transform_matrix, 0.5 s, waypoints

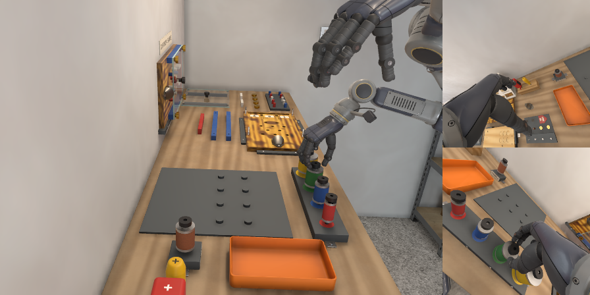R 301 -297 102, -1 0 -100, 100 -6 -1, 35, tips 15 22 124, 24 71 125, 6 72 125, -10 40 65, -21 39 59. L 506 106 460, 0 0 -100, -100 0 0, 96, tips 15 12 123, 21 -106 124, 4 -106 125, -13 -107 122, -28 -104 102. Base. Camera 821 569 574, -24 -88 -41, -97 24 4
right matrix: 0.059 0.998 -0.012 0.301 0.998 -0.058 0.003 -0.297 0.002 -0.012 -1.000 0.102; gripper: 0.035; thumb: 0.015 0.022 0.124; index: 0.024 0.071 0.125; middle: 0.006 0.072 0.125; ring: -0.010 0.040 0.065; little: -0.021 0.039 0.059
left matrix: 0.000 -1.000 -0.002 0.506 -1.000 0.000 0.002 0.106 -0.002 0.002 -1.000 0.460; gripper: 0.096; thumb: 0.015 0.012 0.123; index: 0.021 -0.106 0.124; middle: 0.004 -0.106 0.125; ring: -0.013 -0.107 0.122; little: -0.028 -0.104 0.102
base: 0.000 0.000 0.000

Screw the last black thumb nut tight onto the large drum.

right matrix: -0.773 0.634 -0.003 0.302 0.634 0.773 0.002 -0.298 0.003 0.000 -1.000 0.104; little: -0.021 0.039 0.060
left matrix: 0.000 -1.000 -0.003 0.506 -1.000 0.000 0.002 0.106 -0.002 0.003 -1.000 0.460
